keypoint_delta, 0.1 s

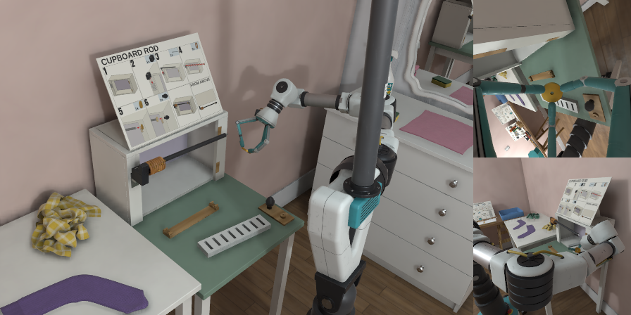R 90 969 1515, -50 74 -46, 87 43 -26, 32, tips 0 -21 166, 21 11 167, -20 11 167. Base. Camera 1133, 4 54 84, 100 -7 0

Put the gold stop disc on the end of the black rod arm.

R504484519491465475459464484t500506497i489494495m510494495 B500500500
